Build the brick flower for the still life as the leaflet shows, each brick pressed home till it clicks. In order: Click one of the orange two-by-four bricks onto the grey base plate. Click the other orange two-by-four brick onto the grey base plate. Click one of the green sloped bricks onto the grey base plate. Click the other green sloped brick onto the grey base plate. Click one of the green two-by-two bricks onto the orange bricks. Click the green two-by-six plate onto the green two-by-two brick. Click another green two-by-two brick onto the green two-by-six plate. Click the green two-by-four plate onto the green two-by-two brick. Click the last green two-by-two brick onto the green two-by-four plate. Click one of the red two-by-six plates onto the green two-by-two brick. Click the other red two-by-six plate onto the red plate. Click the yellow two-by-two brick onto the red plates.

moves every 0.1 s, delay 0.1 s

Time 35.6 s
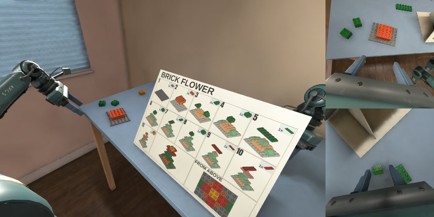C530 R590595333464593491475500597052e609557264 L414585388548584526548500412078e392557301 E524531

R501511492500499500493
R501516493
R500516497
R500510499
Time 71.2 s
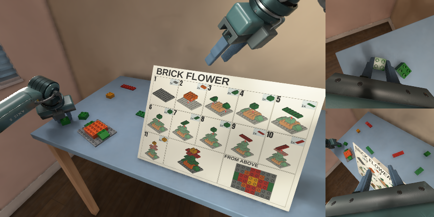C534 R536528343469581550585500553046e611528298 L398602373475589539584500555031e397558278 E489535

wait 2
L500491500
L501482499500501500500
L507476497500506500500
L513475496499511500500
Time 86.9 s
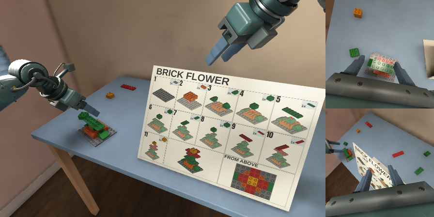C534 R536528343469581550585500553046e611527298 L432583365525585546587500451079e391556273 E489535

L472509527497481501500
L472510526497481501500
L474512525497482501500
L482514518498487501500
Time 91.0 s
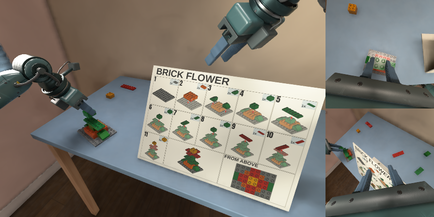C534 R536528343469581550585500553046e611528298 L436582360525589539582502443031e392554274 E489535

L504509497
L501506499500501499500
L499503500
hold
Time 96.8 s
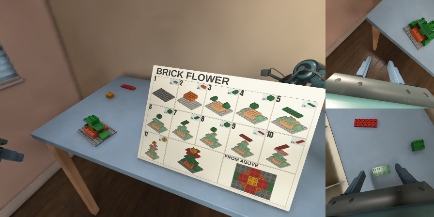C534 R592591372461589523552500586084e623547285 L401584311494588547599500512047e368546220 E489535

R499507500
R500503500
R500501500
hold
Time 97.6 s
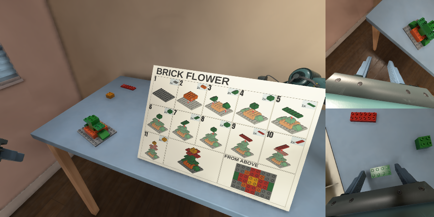C534 R592597372461589523551500586078e623549285 L401584311494588548599500512047e368546220 E489535

R499513500
R499508500
hold
hold
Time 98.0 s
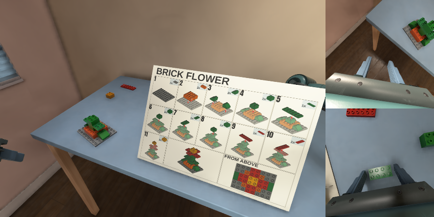C534 R592602372461589523551500586077e623550285 L401584311494588548599500512047e368546220 E489535

R500500500501501500460
R500500500501501500460
R500500499500500500460
R500500500499500500460
R500500500500500500490
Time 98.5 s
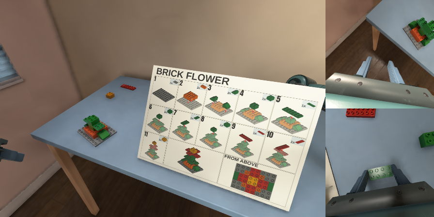C534 R592602372461589524551500586063e623550285 L401584311494588548599500512047e368546220 E489535

R500500500500500500490
R500500500500500500490
hold
hold
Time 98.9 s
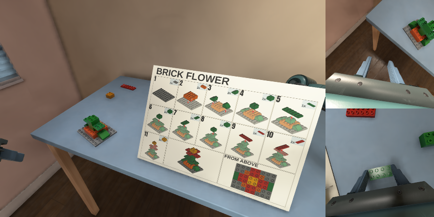C534 R592602372461589524551500586063e623550285 L401584311494588548599500512047e368546220 E489535

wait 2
R500491500
R499479500
R497464499
R493454497
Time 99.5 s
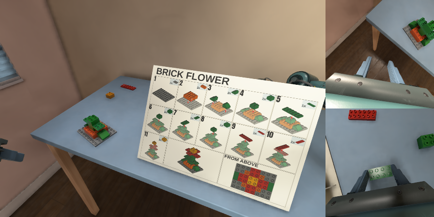C534 R592597372461589524551500586063e623549285 L401584311494588548599500512047e368546220 E489535

R488448495
R485447494
R483448494
R483449494
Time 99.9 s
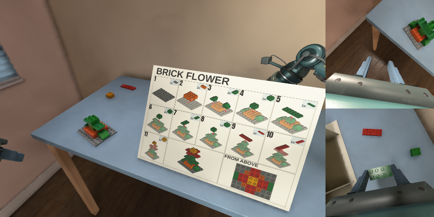C534 R587576370461589524551499586063e623544286 L401584311494588548599500512047e368546220 E489535

R482449494500501500500
R481449494e491484511
R479449493e489481514
R476451492
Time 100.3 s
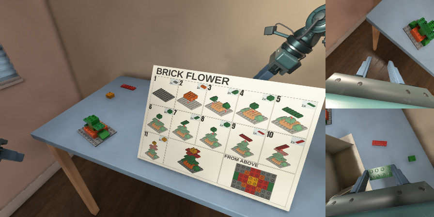C534 R579553367462589524552499585063e620538290 L401584311494588547599500512047e368546220 E489535

R473455491500501501500
R468457491
R463461490
R459466488500501500500
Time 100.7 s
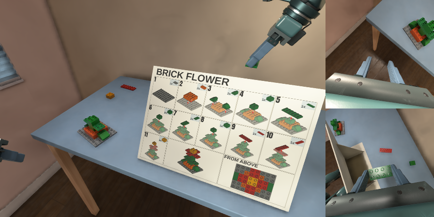C534 R567533363462589524553500585063e614531297 L401584311494588548599500512047e368546220 E489535

R455473487
R451479487500501500500
R449486488
R447490488500501500500e477487512
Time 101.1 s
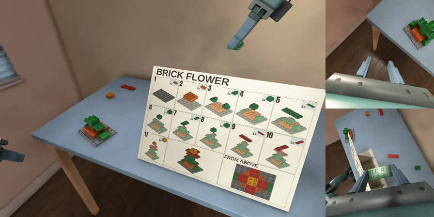C534 R548521358462589525554499584063e604524303 L401584311494588548599500512047e368546220 E489535

R446495489
R446498490500501501500
R446503491500501501500
R447505492500501500500
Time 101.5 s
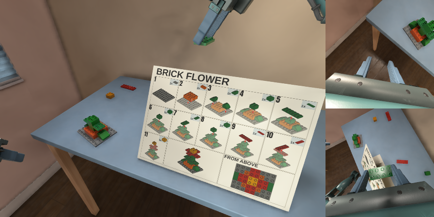C534 R525518353463589525556499583063e593519309 L401584311494588548599500512047e368546220 E489535

R446508492500501500500
R447510493
R448514495
R448517497500501501500
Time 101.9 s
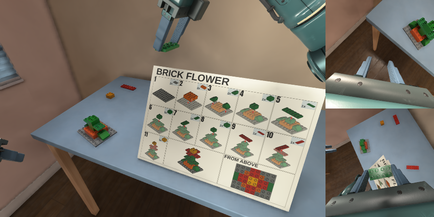C534 R499522349464590526557499582063e575516315 L401584311494588548599500512047e368546220 E489535

R449521498
R451524499501501500500
R453528502501501500500
R456531504
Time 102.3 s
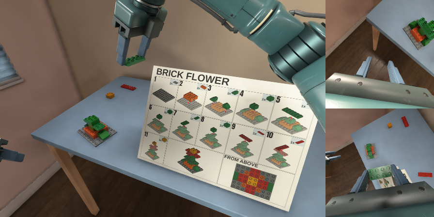C534 R479530348464589526558499581063e563518317 L401584311494588548599500512047e368546220 E489535

R459535506
R461537507
R464540509501501500500
R466541510
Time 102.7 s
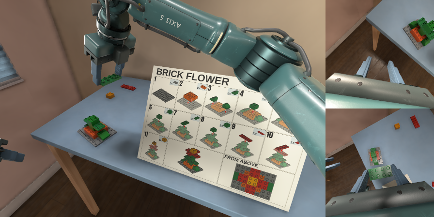C534 R461545350464590526559500581063e548523318 L401584311494588548599500512047e368546220 E489535

R467541511
R467542511
R469542511
R472541511500501501500
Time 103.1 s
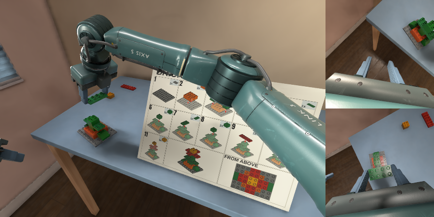C534 R446564354465590527559499581063e535531317 L401584311494588548599500512047e368546220 E489535

R481534508
R491523504
R497513502
R499507500
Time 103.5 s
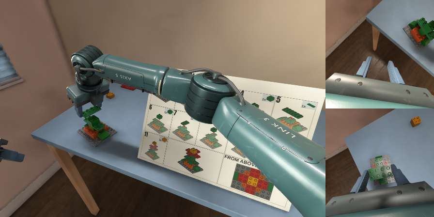C534 R437578357464589527560500580063e525538314 L401584311494588548599500512047e368546220 E489535

R500503500
R501501501
hold
hold
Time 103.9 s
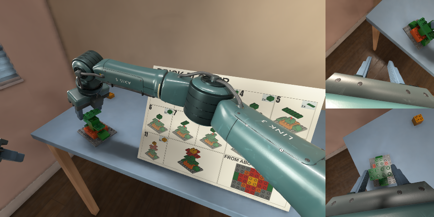C534 R436580358464589527560500580063e525539314 L401584311494588548599500512047e368546220 E489535

R500500500
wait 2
R499503500
R499506500
R499507500
R499506500
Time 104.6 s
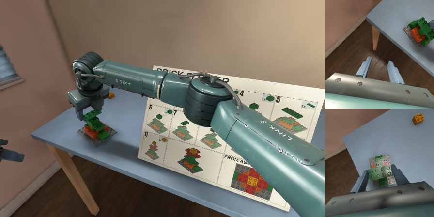C534 R436581358464589527560500580063e525540314 L401584311494588548599500512047e368546220 E489535

R499506500
R500505500
R500503500
R500502500
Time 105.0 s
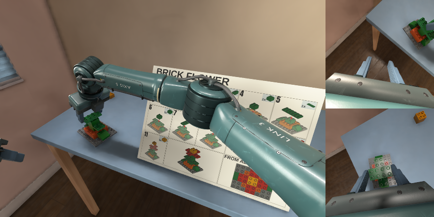C534 R436584358464589527560500580063e525541314 L401584311494588548599500512047e368546220 E489535

hold
hold
R500507500499500499500
R501513500
R501518499499500499500
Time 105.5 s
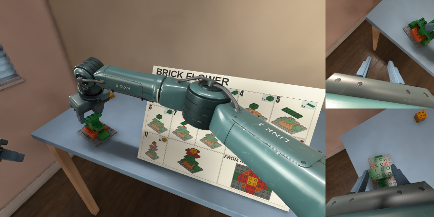C534 R436585358464589527560500580063e524541314 L401584311494588548599500512047e368546220 E489535

R502521499
R502522499498500498500
R502523499
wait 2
R501512499498500497500
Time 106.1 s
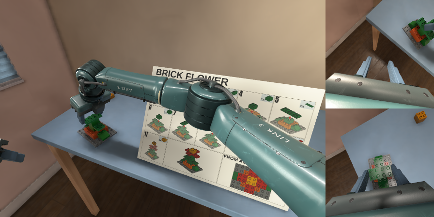C534 R436585359463588528560500580063e525542315 L401584311494588548599500512047e368546221 E489535

R500503500498500498500
R500501500
R500501500499500499515
hold
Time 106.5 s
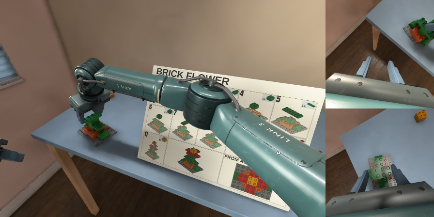C534 R436585358464589527560500580063e525541314 L401584311494588548599500512047e368546220 E489535

hold
hold
hold
hold
R500491500
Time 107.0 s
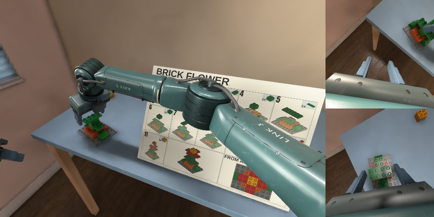C534 R436585358464589527560500580078e525542314 L401584311494588548599500512047e368546220 E489535

R501480499
R506468494500503500500
R512462488500506500474
R520462479500509501500
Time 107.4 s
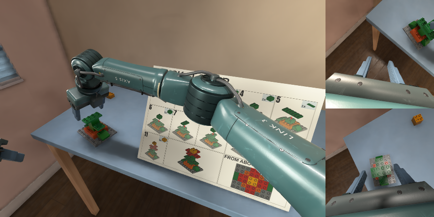C534 R437577357465589528562500579078e526537314 L401584311494588548599500512047e368546220 E489535

R527468472500511501500
R531470469500513500500
R531470468500513500500
R531471468500513500500
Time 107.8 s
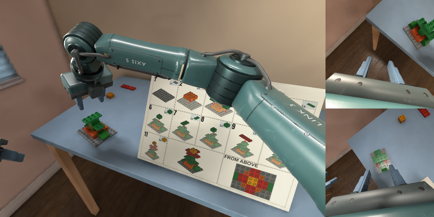C534 R448562346469589534573500568052e538529317 L401584311494588548599500512047e368546220 E489535

R532471469500513500500
R533471470500514500500
R534470471500514500500
R537471474500515500500
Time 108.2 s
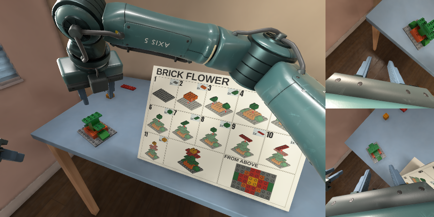C534 R462549332475588541585500552052e548520317 L401584311494588548599500512047e368546220 E489535

R540473479500515500500e525473491
R545476488500516500500e535465486
R549480499500516500500e540469484
R549487512500515500500e540484488
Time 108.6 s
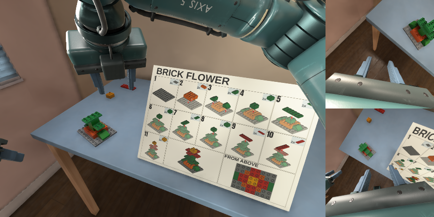C534 R480537324485587546595500532052e559507314 L401584311494588548599500512047e368546220 E489535

R549493523500514500500e541491488
R548496528500513500500e538496489
R547496529500513500500
R544496530501513499500
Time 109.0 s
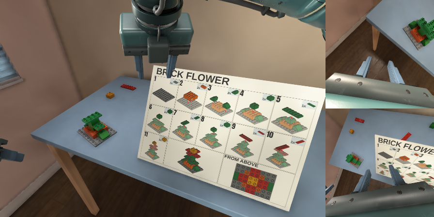C534 R501532332494587549599501511052e577503308 L401584311494588548599500512047e368546220 E489535

R541497530501512499500
R532498524500509499500
R521499515500506500500
R510499508501504500500
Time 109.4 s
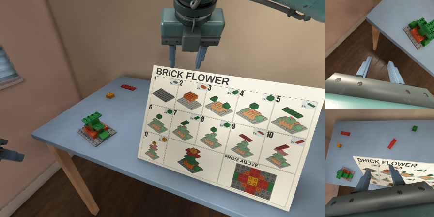C534 R518531344503587549600500494052e587506306 L401584311494588548599500512047e368546220 E489535

hold
R500500500
hold
B500499501
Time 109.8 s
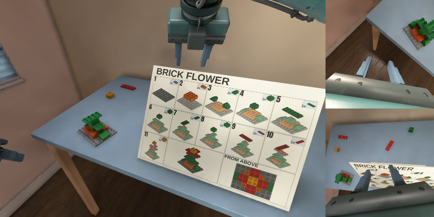C534 R521531346505587550600500490052e588506306 L401584311494588548599500512047e368546220 E489535

B498496507
B495490517
B492482529
B490476539
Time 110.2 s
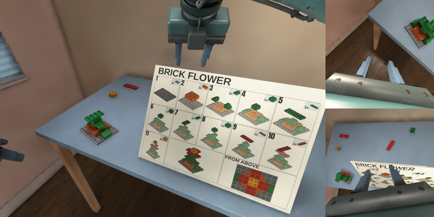C534 R521531346505586550600500490052e588506305 L402584311494588548599500512047e368546222 E489535

B488471547
B486468552
B486466554
B486467554
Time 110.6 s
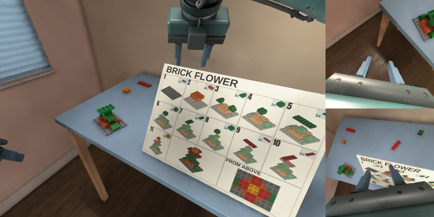C534 R521531346505586550600500490052e588506305 L401584311494588548599500512047e367546223 E489535

B487470549
B489474543
B491479534
B494486523
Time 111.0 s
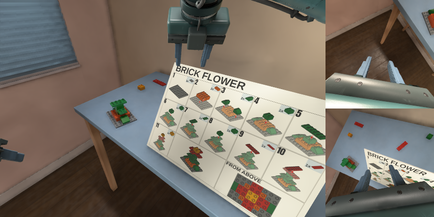C534 R521531346505586550600500490052e588506305 L401584311494588548599500512047e367546222 E489535

B497493511
hold
hold
hold
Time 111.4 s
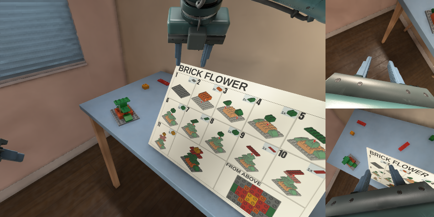C534 R521531346505586550600500490052e588506306 L401584311494588548599500512047e368546220 E489535

hold
R500492500e499492496
R501481500e498483491
R502467501e495479489
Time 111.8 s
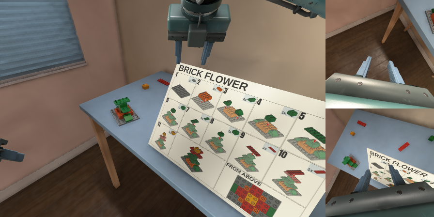C534 R521529346505587550600500490052e588505305 L401584311494588548599500512047e368546220 E489535

R507459502500502500500e495475485
R521468506500505500500e504482484
R537484511501508500500e517491483
R545506514501510500500e525503487
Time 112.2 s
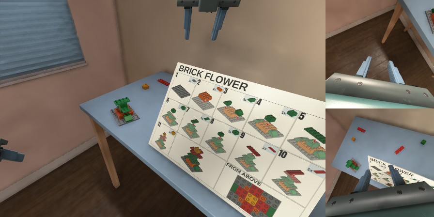C534 R529514349508586550599500484052e590495298 L401584311494588548599500512047e368546220 E489535

R544521514501510500500e528513492
R543528513501510500500e528519495
R542529513500510500500e526520494
R543530513500510499500
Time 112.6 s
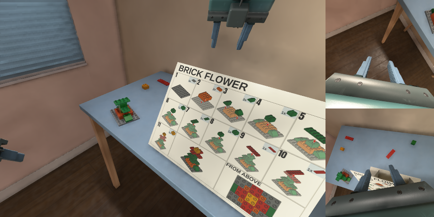C534 R548525355516586549595500469052e602502294 L401584311494588548599500512047e368546220 E489535

R543529513501510499500
R542529512501509500500
R542529512500509500500
R543529512500510499500
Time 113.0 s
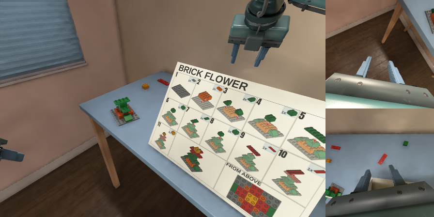C534 R565536360522585547590500457052e610510292 L401584311494588548599500512047e368546220 E489535

R542529512501510499500
R542529512501509500500e514515491
R543529512500509500500
R542528512501510499500
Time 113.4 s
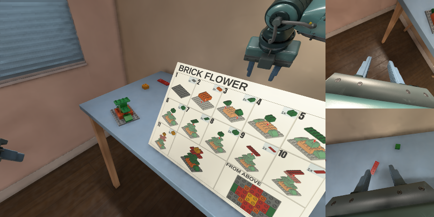C534 R584549365529585544583500444052e617518288 L401584311494588548599500512047e368546220 E489535

R542529513501510499500
R542528512501510500500
R542528512500509500500
R542528512500509499500
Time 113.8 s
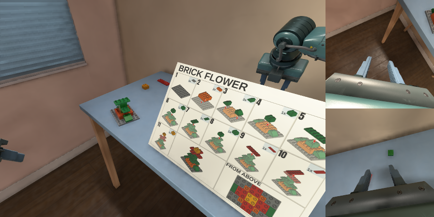C534 R602562371536585539574500432052e621525286 L401584311494588548599500512047e368546220 E489535

R542529512501510499500
R542530512501510499500
R541531511501509499500
R533535509500507499500
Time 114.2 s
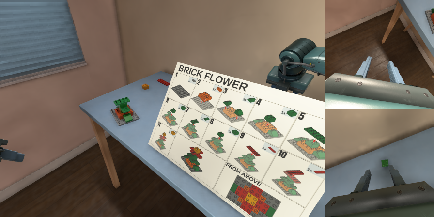C534 R620575376542584534563500422052e622529286 L401584311494588548599500512047e368546220 E489535

R524537507500505500500
R513532504501503500500
R504523501
R500513500
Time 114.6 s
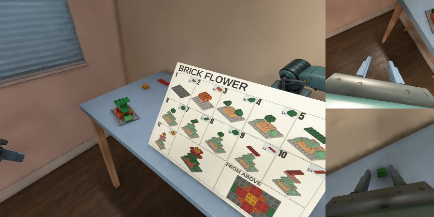C534 R629590379544584531557500418052e621533289 L401584311494588548599500512047e368546220 E489535

R499507500
R499503500
hold
hold
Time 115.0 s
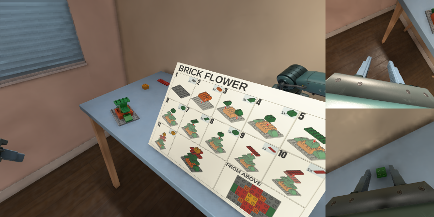C534 R629593379545584531557500418052e621535289 L401584311494588548599500512047e368546220 E489535

R500508500500500500493
R500516500
R500519500e498501502
R500517499
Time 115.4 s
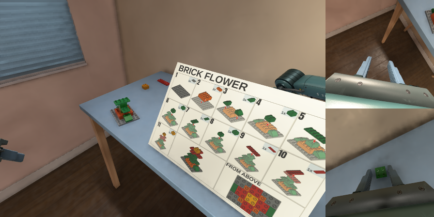C534 R629597379545584531557500418045e620536290 L401584311494588548599500512047e368546220 E489535

R500510499
hold
hold
R500500500499500500460
